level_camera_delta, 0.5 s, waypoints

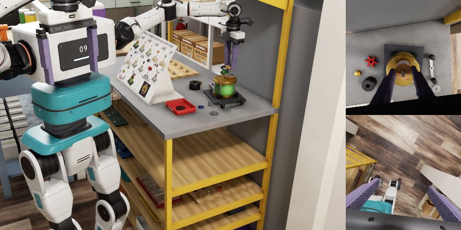R -263 337 976, 0 100 0, -67 0 -75, 128. L 275 563 1762, 0 100 0, 46 0 -89, 42. Base. Camera 727, 0 43 91, 100 -1 0

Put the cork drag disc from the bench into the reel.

R499500500 L500536500500499500518 B500500500
